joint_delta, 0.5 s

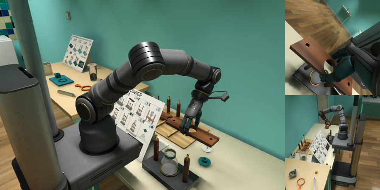R joints 75 44 62 97 137 -103 -2, 326 -219 254, -1 0 -100, -100 -1 1, 52, tips 12 5 105, 17 70 105, 3 70 105. Torso joints 568. Base. Camera -228 -571 708, 60 67 -44, 74 -67 -1

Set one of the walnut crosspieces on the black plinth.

R498503498496499499499485t501527496i500481497m500490498 B461557501
